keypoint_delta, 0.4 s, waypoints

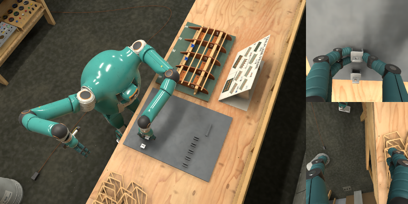R -493 1445 476, 5 100 -1, 84 -5 -54, 126, tips 0 -75 146, 12 74 147, -12 74 147. L -130 1650 600, 0 100 0, 90 0 -43, 21, tips 0 19 144, 12 -19 146, -12 -19 146. Base. Camera 1681, -5 89 45, 100 6 0

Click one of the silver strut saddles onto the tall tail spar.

L500496500486500507514500493t500475488i500521492m500520492 B500500500
